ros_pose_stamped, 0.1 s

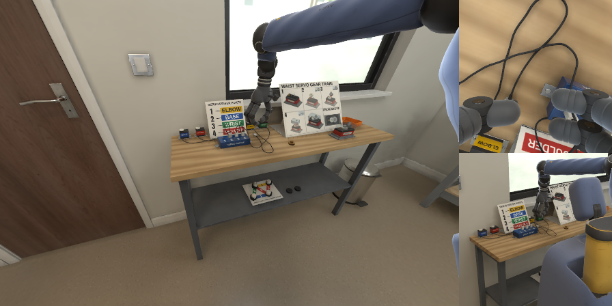R 877 -178 110, 5 4 -100, -56 83 0, 27, tips 0 -26 159, 15 24 160, -15 24 160. Base. Head -2 32. Camera 145 -7 396, 84 -3 -54, -4 -100 0
pose: {position: {x: 0.8771, y: -0.1777, z: 0.1104}, orientation: {x: -0.290, y: 0.956, z: 0.012, w: 0.031}}
gripper: {position: 0.0270}
thumb: {thumb_x: 0.0000, thumb_y: -0.0256, thumb_z: 0.1588}
index: {index_x: 0.0152, index_y: 0.0239, index_z: 0.1603}
middle: {middle_x: -0.0152, middle_y: 0.0238, middle_z: 0.1599}
base: {forward: 0.0000, left: 0.0000, turn_left: 0.000}
head: {pan: -0.036, tilt: 0.560}

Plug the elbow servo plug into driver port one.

pose: {position: {x: 0.9077, y: -0.1885, z: 0.0864}, orientation: {x: -0.227, y: 0.974, z: 0.016, w: 0.000}}
gripper: {position: 0.0272}
thumb: {thumb_x: 0.0000, thumb_y: -0.0251, thumb_z: 0.1588}
index: {index_x: 0.0152, index_y: 0.0240, index_z: 0.1602}
base: {forward: -0.0001, left: 0.0000, turn_left: 0.000}
